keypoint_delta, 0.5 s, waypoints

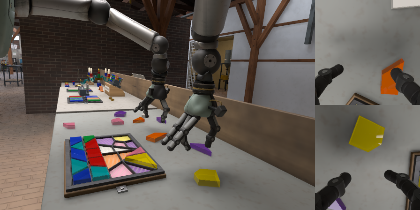R 129 214 549, 0 100 0, -91 0 -40, 51, tips 0 -35 145, 23 102 129, 0 34 146, -23 99 132. L -1 224 876, -5 100 0, 79 4 -62, 74, tips 0 46 145, 23 -102 130, 0 -45 146, -23 -101 131. Base. Camera 298, 1 19 98, 100 -5 0

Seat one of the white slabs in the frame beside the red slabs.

R501500499503501503495501499t500500500i500500500m500500500r500504496 L533504530503498491514500516t500500500i500501501m500499500r500498498 B500500500
